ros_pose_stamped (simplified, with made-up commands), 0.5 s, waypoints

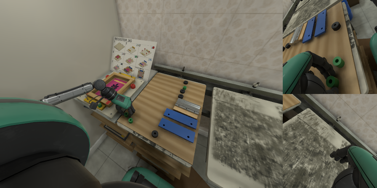R 446 -329 956, 1 -2 -100, 100 -1 1, 96, tips 15 -12 123, 21 106 124, 4 106 125, -13 107 122, -28 104 102. L 329 315 823, -1 -1 -100, -34 94 0, 23, tips 15 -27 124, 24 -66 125, 7 -65 125, -10 -41 66, -22 -39 59. Base. Head 30 38. Camera 119 71 1287, 60 38 -71, 49 -87 -4
right_pose: {position: {x: 0.4458, y: -0.3294, z: 0.9563}, orientation: {x: 0.710, y: 0.704, z: -0.001, w: 0.011}}
right_gripper: {position: 0.0960}
right_thumb: {thumb_x: 0.0150, thumb_y: -0.0121, thumb_z: 0.1231}
right_index: {index_x: 0.0211, index_y: 0.1057, index_z: 0.1242}
right_middle: {middle_x: 0.0040, middle_y: 0.1063, middle_z: 0.1253}
right_ring: {ring_x: -0.0125, ring_y: 0.1067, ring_z: 0.1216}
right_little: {little_x: -0.0281, little_y: 0.1044, little_z: 0.1022}
left_pose: {position: {x: 0.3285, y: 0.3150, z: 0.8228}, orientation: {x: 0.170, y: -0.985, z: 0.002, w: 0.007}}
left_gripper: {position: 0.0235}
left_thumb: {thumb_x: 0.0148, thumb_y: -0.0271, thumb_z: 0.1240}
left_index: {index_x: 0.0236, index_y: -0.0657, index_z: 0.1252}
left_middle: {middle_x: 0.0067, middle_y: -0.0655, middle_z: 0.1250}
left_ring: {ring_x: -0.0097, ring_y: -0.0406, ring_z: 0.0661}
left_little: {little_x: -0.0217, little_y: -0.0392, little_z: 0.0591}
base: {forward: 0.0000, left: 0.0000, turn_left: 0.000}
head: {pan: 0.522, tilt: 0.663}

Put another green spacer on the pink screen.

right_pose: {position: {x: 0.4460, y: -0.3293, z: 0.9562}, orientation: {x: 0.710, y: 0.704, z: -0.001, w: 0.011}}
right_thumb: {thumb_x: 0.0149, thumb_y: -0.0120, thumb_z: 0.1231}
left_pose: {position: {x: 0.3282, y: 0.3156, z: 0.8229}, orientation: {x: 0.171, y: -0.985, z: 0.001, w: 0.007}}
left_gripper: {position: 0.0041}
left_thumb: {thumb_x: 0.0153, thumb_y: -0.0337, thumb_z: 0.1233}
left_index: {index_x: 0.0236, index_y: -0.0602, index_z: 0.1252}
left_middle: {middle_x: 0.0062, middle_y: -0.0609, middle_z: 0.1248}
left_ring: {ring_x: -0.0098, ring_y: -0.0406, ring_z: 0.0655}
left_little: {little_x: -0.0215, little_y: -0.0392, little_z: 0.0592}
base: {forward: 0.0000, left: -0.0002, turn_left: 0.000}
